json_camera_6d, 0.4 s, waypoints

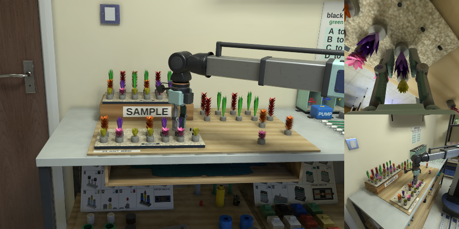R 24 40 1201, -3 96 29, 62 -21 75, 26. Base. Camera 445, 3 -96 -29
{"arm": {"position": [0.024, 0.040, 1.201], "rotation": [-0.780, -0.205, 0.591, 0.625, -0.207, 0.753], "gripper": 0.026}, "base": [0.000, 0.000, 0.000]}

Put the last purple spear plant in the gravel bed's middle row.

{"arm": {"position": [0.024, 0.043, 1.202], "rotation": [-0.780, -0.200, 0.593, 0.625, -0.211, 0.752], "gripper": 0.041}, "base": [0.000, 0.000, 0.000]}
